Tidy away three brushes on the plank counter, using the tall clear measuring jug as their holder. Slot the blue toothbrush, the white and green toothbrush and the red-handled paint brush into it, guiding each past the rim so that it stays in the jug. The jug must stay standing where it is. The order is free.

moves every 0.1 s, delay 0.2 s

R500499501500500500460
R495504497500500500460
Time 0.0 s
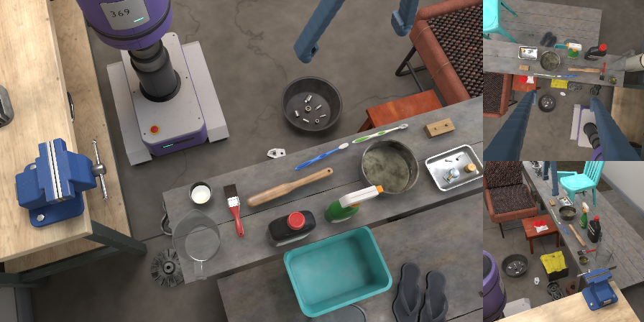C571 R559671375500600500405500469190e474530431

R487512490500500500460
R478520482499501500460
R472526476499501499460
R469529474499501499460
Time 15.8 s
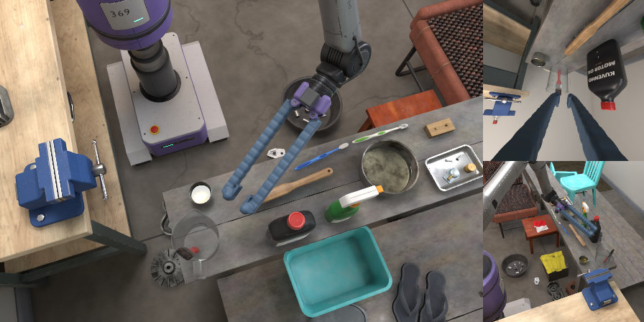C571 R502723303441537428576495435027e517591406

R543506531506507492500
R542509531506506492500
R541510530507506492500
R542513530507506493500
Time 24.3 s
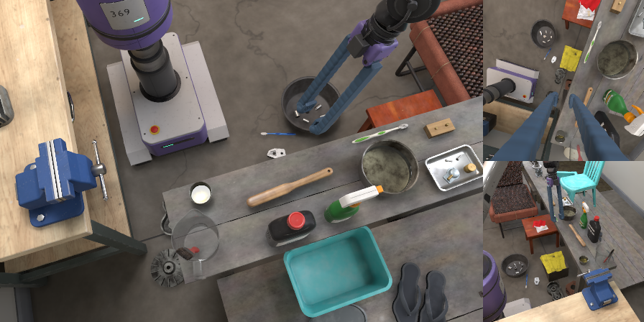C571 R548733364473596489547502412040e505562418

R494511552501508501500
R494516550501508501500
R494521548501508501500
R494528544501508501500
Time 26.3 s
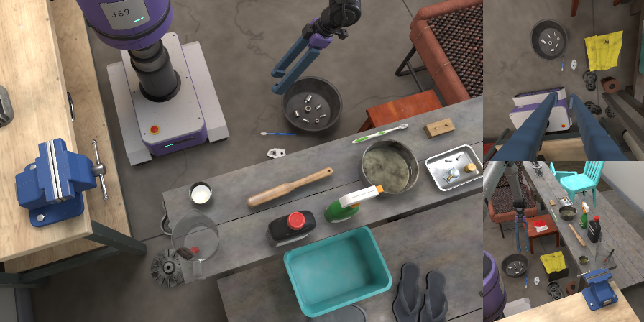C571 R534811434465593500500500400040e540610443

R494551508500500497500
R494551507
R494551506500500496500
R494551505500500495500
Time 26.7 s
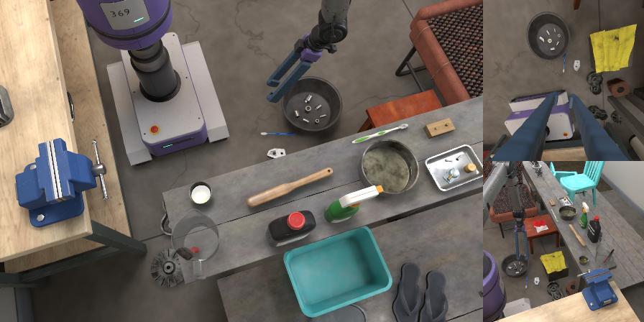C571 R531835438465594500499500400040e544631444

R494551504500500495500
R495552503500500494500
R495552503500500494500
R496551502500500494500
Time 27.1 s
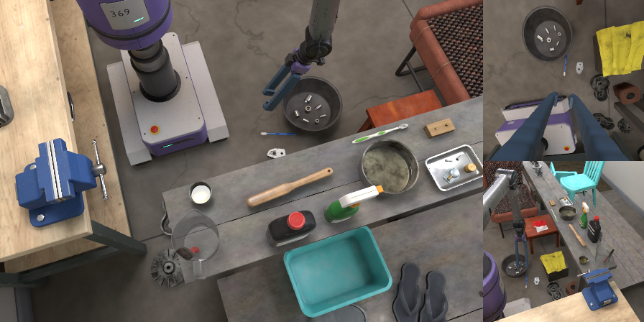C571 R529858440468595500499500400040e545651444

R496551502499500495500
R497549501499500495500
R498544501
R499535500500500497500
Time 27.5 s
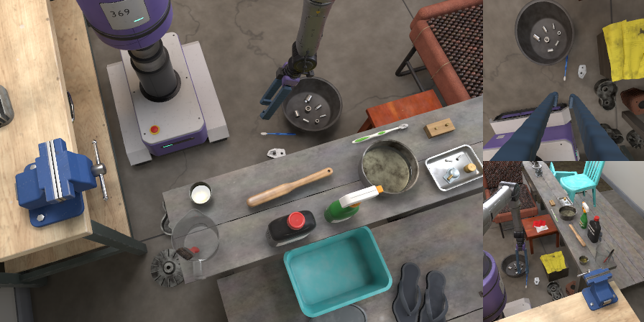C571 R527881441474597501499500400040e543672444

R500526500
R500515500
R500507500
hold
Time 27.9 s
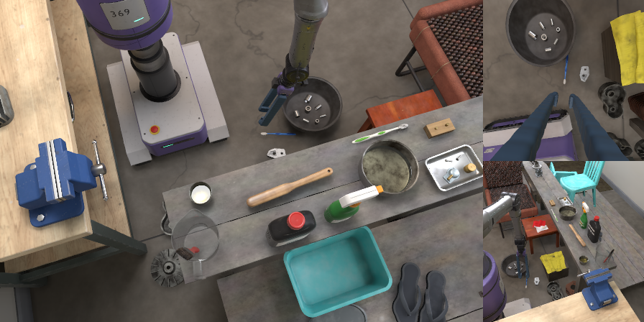C571 R526898442476597501499500400040e539688444

hold
hold
hold
hold
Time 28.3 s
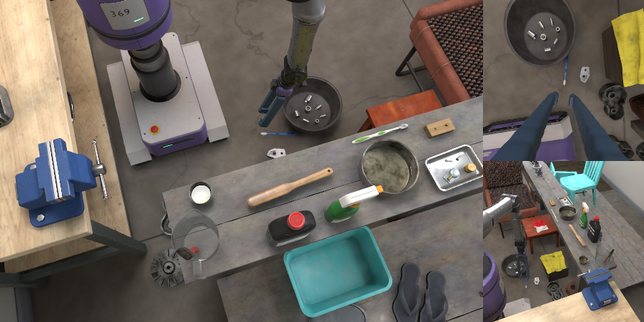C571 R526900442477597500499500400040e539689444

R500499499
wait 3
R500500500
R500505500e500506501
R500511501e500513501
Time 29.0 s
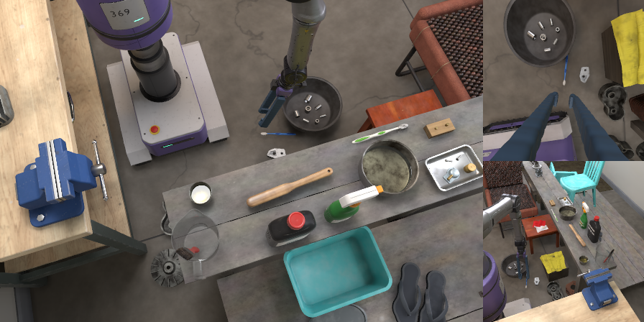C571 R526900441478597500499500400040e539689444

R499518501e500519501
R500522500e499524500
R500524500e499525500
R501522500e499523500
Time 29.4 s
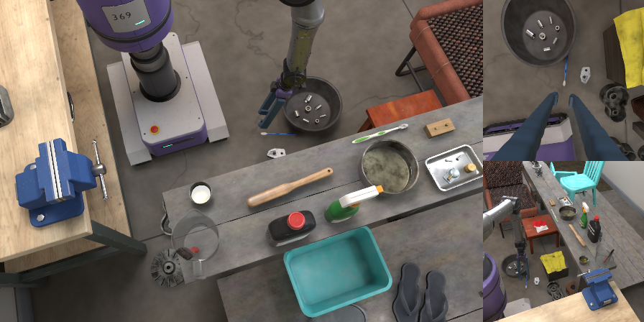C571 R526905442478597500499500400040e539695444

R500520500e500522500
R500519500e500520500
R500519500e500520500
R500519500e500520500
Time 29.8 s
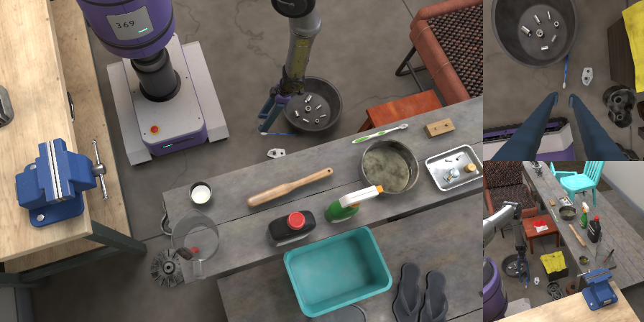C571 R526916441477597500499500400040e538705444

R500519500e500520500
R500519500e500521500
R500519500e500521500
R500520500e500521500
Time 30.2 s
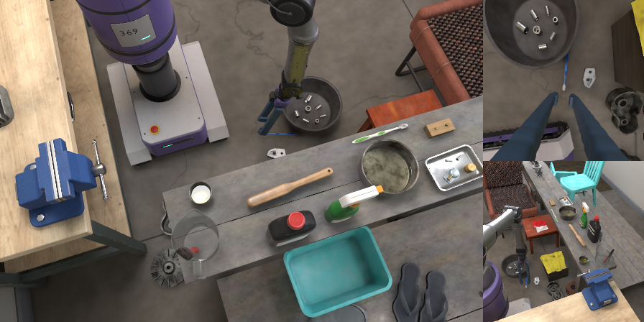C571 R526925441477597500499500400040e538714444

R500520500e500521500
R500517500e501518500
R500511500e502513500
R500505500
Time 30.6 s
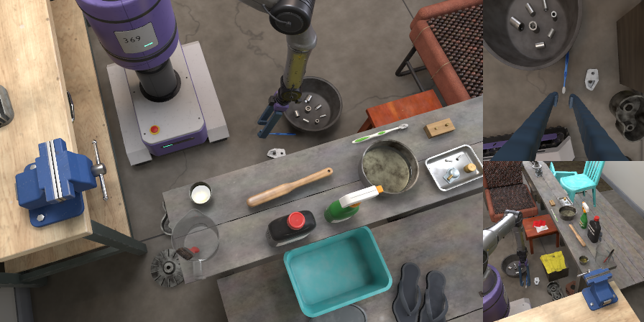C571 R526934441477597500499500400040e538724444

hold
hold
hold
hold
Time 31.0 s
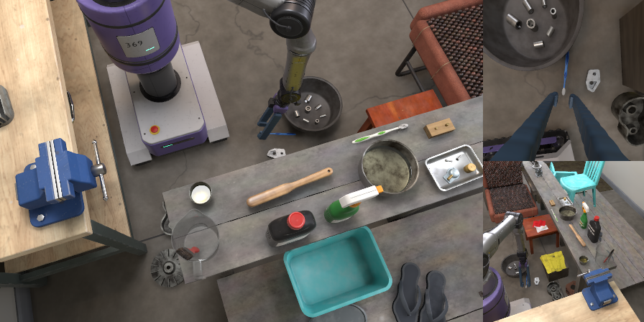C571 R526937441478597500499500400040e539727444

R500499500500500500496
R501500501
R503502502500499500500
R504503502
